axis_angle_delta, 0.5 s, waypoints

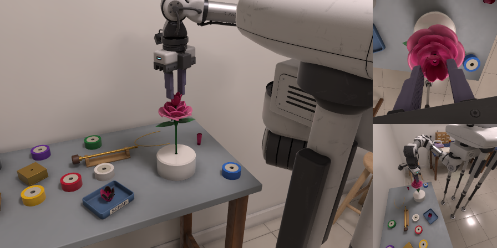R 619 -4 261, -1 0 -100, 12 -99 0, 32. Base. Camera -34 492 588, 69 -56 -46, -63 -78 1

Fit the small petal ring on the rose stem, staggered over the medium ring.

position: 0.0 0.0 -0.8; rotation: 0.04 -0.99 0.14 0.1; gripper: 3.2
